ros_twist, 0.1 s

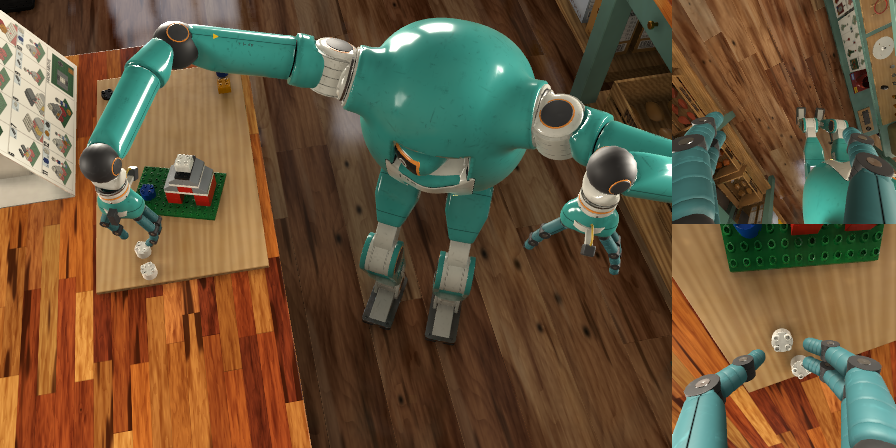R 468 -542 877, -1 5 -100, -14 99 5, 41, tips 0 -29 145, 12 29 147, -12 29 147. L 371 296 1032, 1 0 -100, 0 -100 0, 126, tips 0 75 145, 12 -74 147, -12 -74 147. Base. Camera 1152 112 2158, -53 -17 -83, -29 96 -1

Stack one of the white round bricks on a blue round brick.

right_twist: {linear: {x: 0.000, y: 0.000, z: -0.055}, angular: {x: 0.00, y: 0.00, z: 0.00}}
right_gripper: {position: 0.041}
right_thumb: {thumb_x: 0.000, thumb_y: 0.000, thumb_z: 0.000}
right_index: {index_x: 0.000, index_y: 0.000, index_z: 0.000}
right_middle: {middle_x: 0.000, middle_y: 0.000, middle_z: 0.000}
left_twist: {linear: {x: 0.000, y: 0.000, z: 0.000}, angular: {x: 0.00, y: 0.00, z: 0.00}}
left_gripper: {position: 0.126}
left_thumb: {thumb_x: 0.000, thumb_y: 0.000, thumb_z: 0.000}
left_index: {index_x: 0.000, index_y: 0.000, index_z: 0.000}
left_middle: {middle_x: 0.000, middle_y: 0.000, middle_z: 0.000}
cmd_vel: {linear: {x: 0.000, y: 0.000}, angular: {z: 0.00}}
